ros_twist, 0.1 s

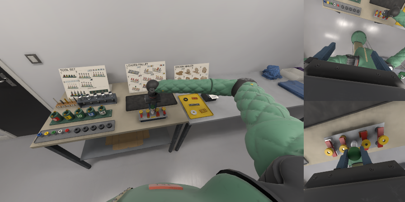R 665 -112 127, 0 0 -100, -1 -100 0, 34. L 419 263 870, 0 0 -100, 0 -100 0, 110. Base. Head -10 45. Camera 142 -12 739, 69 -12 -71, -17 -98 0

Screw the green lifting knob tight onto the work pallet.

right_twist: {linear: {x: 0.002, y: 0.000, z: -0.020}, angular: {x: -0.02, y: 0.02, z: -0.09}}
right_gripper: {position: 0.000}
left_twist: {linear: {x: 0.004, y: 0.000, z: -0.001}, angular: {x: 0.00, y: 0.00, z: 0.00}}
left_gripper: {position: 0.110}
cmd_vel: {linear: {x: 0.000, y: 0.000}, angular: {z: 0.00}}
head: {pan: 0.00, tilt: 0.00}
